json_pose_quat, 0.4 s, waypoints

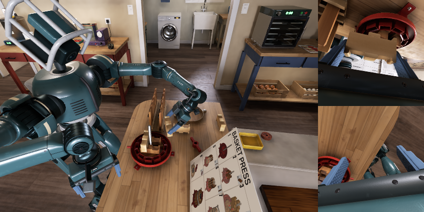R 385 -272 1003, 1 1 -100, -57 -82 -1, 106. L 475 125 931, -56 -31 -76, 49 -87 -1, 95. Base. Camera 665 -440 1504, -31 73 -61, 93 38 -2
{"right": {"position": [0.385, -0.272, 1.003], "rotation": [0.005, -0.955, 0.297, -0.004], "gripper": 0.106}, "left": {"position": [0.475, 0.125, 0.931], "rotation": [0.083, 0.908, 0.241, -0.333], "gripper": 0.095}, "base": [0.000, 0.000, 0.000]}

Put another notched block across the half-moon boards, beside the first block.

{"left": {"position": [0.447, 0.051, 0.925], "rotation": [0.044, 0.930, 0.129, -0.342], "gripper": 0.082}}
